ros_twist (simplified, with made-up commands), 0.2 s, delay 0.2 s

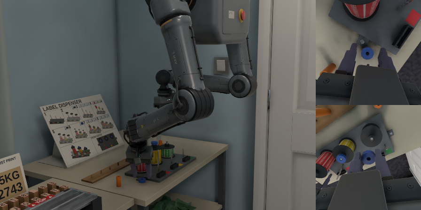R 313 -207 957, 0 1 -100, -31 -95 -1, 29. L 250 83 815, 12 -32 -94, -94 -34 0, 47. Base. Camera -547 1247 1347, 52 -84 -18, -85 -52 -2

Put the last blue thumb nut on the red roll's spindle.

right_twist: {linear: {x: 0.002, y: 0.000, z: -0.137}, angular: {x: 0.00, y: 0.00, z: 0.00}}
right_gripper: {position: 0.000}
left_twist: {linear: {x: 0.000, y: 0.000, z: 0.000}, angular: {x: 0.00, y: 0.00, z: 0.00}}
left_gripper: {position: 0.047}
cmd_vel: {linear: {x: 0.000, y: 0.000}, angular: {z: 0.00}}
